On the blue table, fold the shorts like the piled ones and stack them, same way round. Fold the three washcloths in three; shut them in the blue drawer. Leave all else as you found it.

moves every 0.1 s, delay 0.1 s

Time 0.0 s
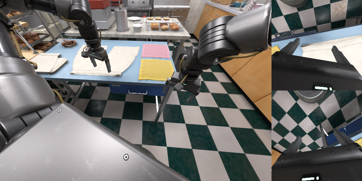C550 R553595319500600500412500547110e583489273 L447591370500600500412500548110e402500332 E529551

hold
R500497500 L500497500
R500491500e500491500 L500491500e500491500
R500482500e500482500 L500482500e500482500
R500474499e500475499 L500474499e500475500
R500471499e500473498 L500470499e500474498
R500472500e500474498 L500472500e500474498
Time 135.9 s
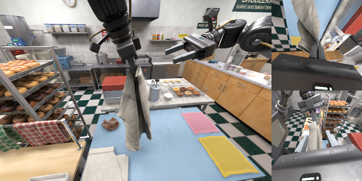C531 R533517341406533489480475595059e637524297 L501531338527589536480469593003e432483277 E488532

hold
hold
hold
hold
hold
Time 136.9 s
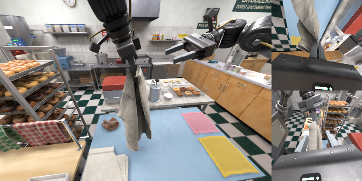C531 R533517341406533489480475595059e637524297 L501531338527589536480469593003e432483277 E488532

hold
hold
hold
hold
hold
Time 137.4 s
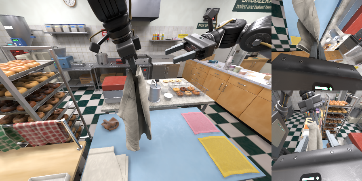C531 R533517341406533489480475595059e637524297 L501531338527589536480469593003e432483277 E488532

hold
hold
hold
hold
hold
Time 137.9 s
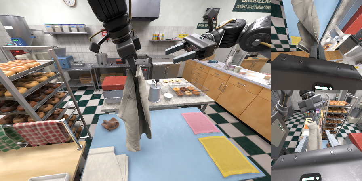C531 R533517341406533489480475595059e637524297 L501531338527589536480469593003e432483277 E488532

hold
hold
hold
hold
hold
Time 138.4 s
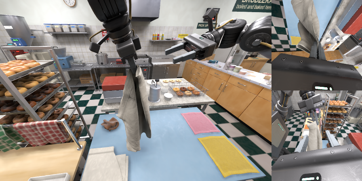C531 R533517341406533489480475595059e637524297 L501531338527589536480469593003e432483277 E488532

hold
hold
hold
hold
hold
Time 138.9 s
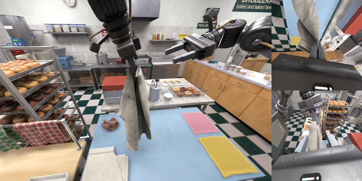C531 R533517341406533489480475595059e637524297 L501531338527589536480469593003e432483277 E488532

hold
hold
hold
hold
hold
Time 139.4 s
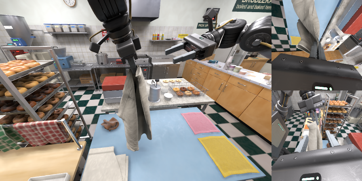C531 R533517341406533489480475595059e637524297 L501531338527589536480469593003e432483277 E488532

hold
hold
hold
hold
hold
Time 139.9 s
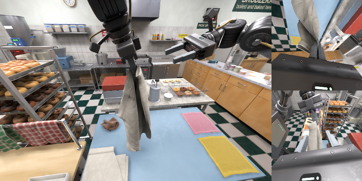C531 R533517341406533489480475595059e637524297 L501531338527589536480469593003e432483277 E488532

hold
hold
hold
hold
hold
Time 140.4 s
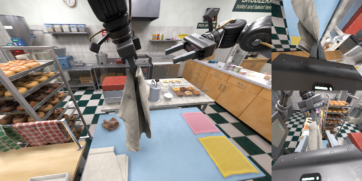C531 R533517341406533489480475595059e637524297 L501531338527589536480469593003e432483277 E488532

hold
hold
hold
hold
hold
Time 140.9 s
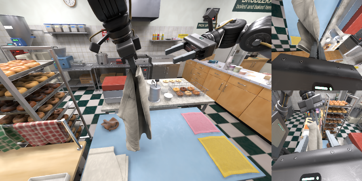C531 R533517341406533489480475595059e637524297 L501531338527589536480469593003e432483277 E488532

hold
hold
hold
hold
hold
